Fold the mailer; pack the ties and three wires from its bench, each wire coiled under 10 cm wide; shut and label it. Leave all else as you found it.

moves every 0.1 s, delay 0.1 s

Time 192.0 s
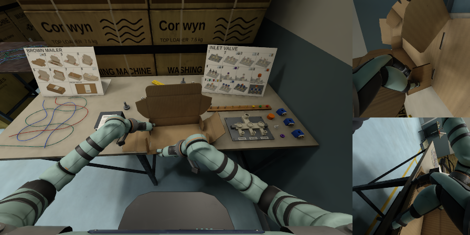C550 R491638312499593537400499499081t513490603i519589604m502591605e574617263 L463635348500576565400500499000t514466604i518456606m504457604e396605264 E500549

R501494507e496498505 L500508495513500501500
R501493506e498498506 L500509494516500501500
R501494506i499499500 L500509496517500500500
R500496504 L500508497515500501500
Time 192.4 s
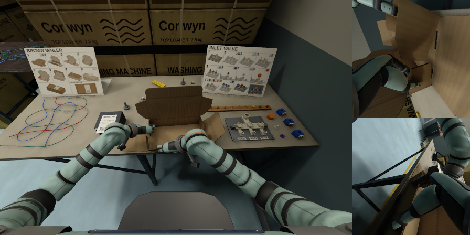C550 R491636316499593537400500499081t513490603i518590604m503589606e573616266 L463636347499565576400500499000t514466604i518457606m503456604e397609257 E500549

L500507499513500501500
Rm500501499 L500507500512500500500
L500508499512500500500
L500508499512500501500
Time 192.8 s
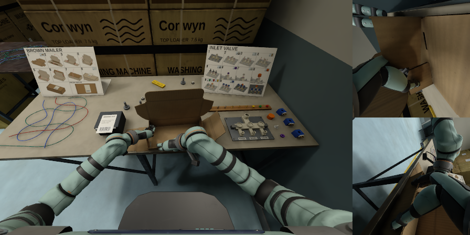C550 R491635317500593537400500499081t513490603i518588604m503589606e572616267 L463637346500547588400500499000t514466604i518457606m503456605e399612249 E500549

L500510499512500501500t502472485i498520489m501507495
Ri499499500 L500511498509500501500
R500499500i499498500m502500500 L500512496
Ri499496501 L500499500501500500500
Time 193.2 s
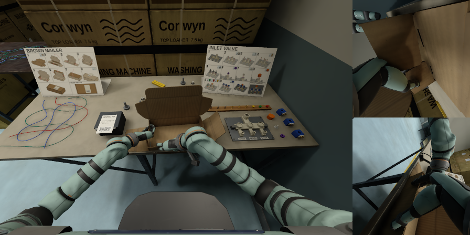C550 R491635317500593537400500500081t513490603i517589604m502590605e572616267 L463636347500539592400501500000t513466604i518456606m502456604e398612248 E500549

Ri500495502
Ri499493502m502500500
hold
hold
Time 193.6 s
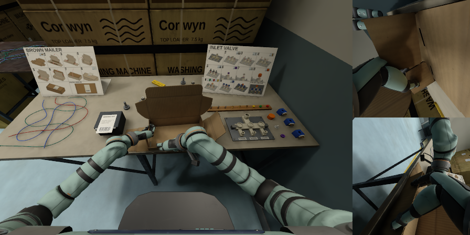C551 R491635317499593537400500499081t513490603i518585605m503589605e573616267 L463636346500540592400501500000t513466604i517456606m502456604e398612248 E500549

Ri499497501
R501496498m502501501
R501490496i499497501
R501484493i499498500
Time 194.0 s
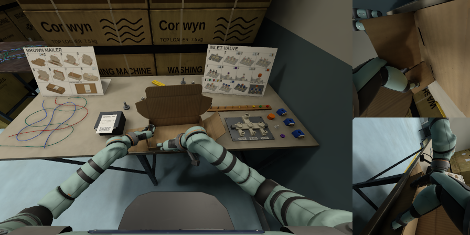C551 R491635317499593537400500499081t513490603i518581606m503590605e573616267 L463636347500539592400501500000t513466604i517456606m502456604e398612248 E500549

R500480492i499500499m501500500
R500483484i500504499
R501491469i501509498m499499499
R501502466
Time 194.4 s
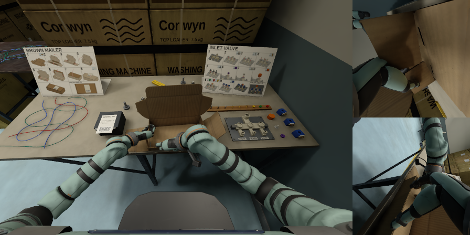C551 R491628313499593537400500499081t513490603i517580606m505590606e573615267 L463636347500539592400501500000t513466604i517456606m502456604e398612248 E500549

R501516479i501506499e503508477
R500521492m499500500
R500512497
hold
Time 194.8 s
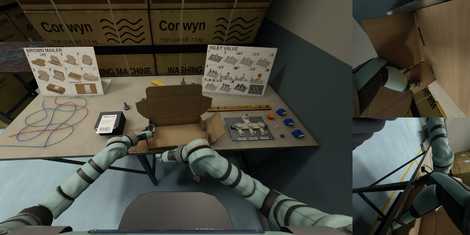C550 R491633304500593537400500499081t513490603i518589604m504589605e574619259 L463636347500539592400501500000t513466604i517456606m502456604e398612248 E500549

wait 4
R500498499
hold
hold
R501504512500495500500
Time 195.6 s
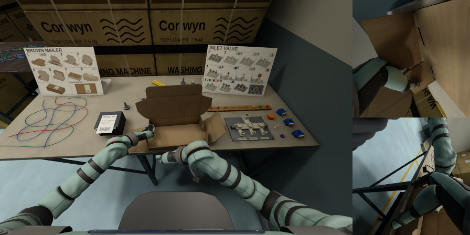C550 R491634303500593537400500499081t513490603i518588605m503590605e574619259 L463636347500539592400501500000t513466604i517456606m502456604e398612248 E500549

R501509523501491499500
R499506524501494500500
R497500519500498500500 L501500499501499500500
R497497512 L501501497501497500500
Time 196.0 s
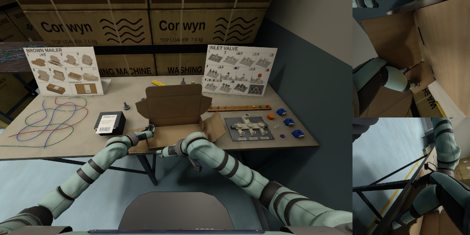C551 R490637312497593537400500491081t513490603i518587605m503590605e575616265 L463636347500539592400501500000t513466604i517456606m502456604e398612248 E500549

R499497506 L500502496501495501500
R500497504 L500503495501494501500
R500496504 L501504494501494501500
R500496505 L500505495502496501500
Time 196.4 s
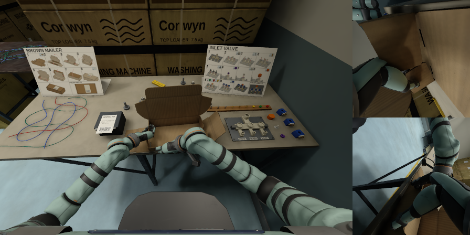C550 R490636315497593537400501490081t513490603i518587605m505589605e574615269 L462636346494539592400501493000t513466604i517456606m502456604e404616244 E500549

R500496505 L500506495505498501500
Rm497501500 L500507494506499501500
Rm497501500 L500507495506499501500
R500499500 L500507495506500502500
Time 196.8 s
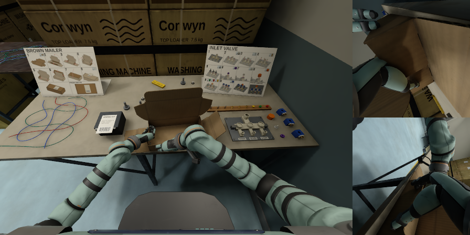C550 R490635317497593537400501490081t513490603i518587605m504589605e574614271 L462637345491537593401501490000t512466604i517456606m502456604e407618240 E500549

L500508495507500502500
L499508495
hold
hold
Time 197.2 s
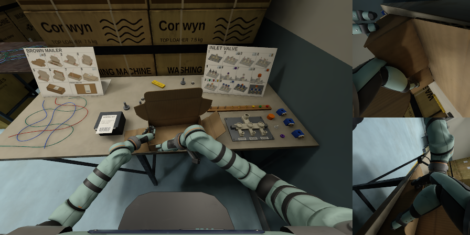C550 R489635317497593537400500490081t513490603i518587605m503590605e574614270 L462637345491536593401500490000t512466604i517456606m502456604e407618239 E500549

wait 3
R499499500m499500500
hold
hold
R499498494m499500500 L500508496
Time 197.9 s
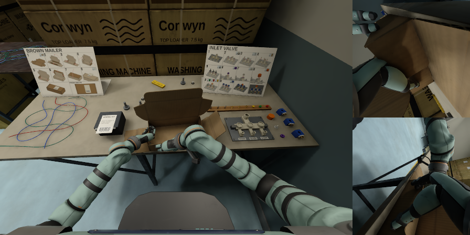C550 R489635317497593537400500490081t513490603i518587605m503590605e574614270 L462637345491536593401500490000t512466604i517456606m502456604e407618240 E500549

R503496490t500502501i500497501m500497500 L500508497
R519487493t500508501i500492500m501491500e516499494 L500508497
R536478500t500512501i500489500m501488500e530492497
R544474504t500512501i500490500m500488500e537486501
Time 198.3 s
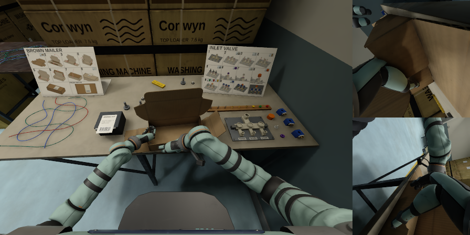C550 R495632314497593538400500491077t513493604i518581606m503584605e577614269 L463637345491536593401500490000t512466604i517456606m502456604e408618240 E500549

R546473506i500491499m500489500e539482502
R546474508t500506499i500495500m500495500e539479501
R545475510t500503498i500496500m500495500e538476499
R545477513t500497499i500497500m500498500e535476498
